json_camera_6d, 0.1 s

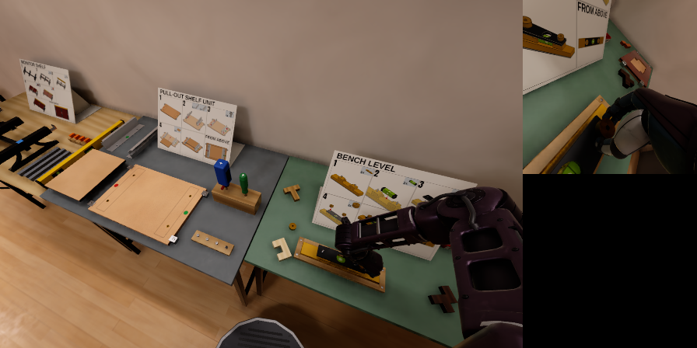R 323 290 670, 0 65 76, 97 18 -16, 24, tips 13 21 104, 20 58 106, 6 57 105, -8 34 56, -18 33 50. Base. Camera 1586, 0 -64 -77
{"arm": {"position": [0.323, 0.290, 0.670], "rotation": [0.243, -0.740, 0.627, 0.970, 0.184, -0.158], "gripper": 0.024, "thumb": [0.013, 0.021, 0.104], "index": [0.020, 0.058, 0.106], "middle": [0.006, 0.057, 0.105], "ring": [-0.008, 0.034, 0.056], "little": [-0.018, 0.033, 0.050]}, "base": [0.000, 0.000, 0.000]}

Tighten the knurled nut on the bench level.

{"arm": {"position": [0.322, 0.288, 0.672], "rotation": [0.238, -0.745, 0.622, 0.971, 0.183, -0.153], "gripper": 0.023, "thumb": [0.013, 0.024, 0.105], "index": [0.021, 0.058, 0.105], "middle": [0.006, 0.059, 0.105], "ring": [-0.008, 0.034, 0.056], "little": [-0.018, 0.033, 0.050]}, "base": [0.000, 0.000, 0.000]}
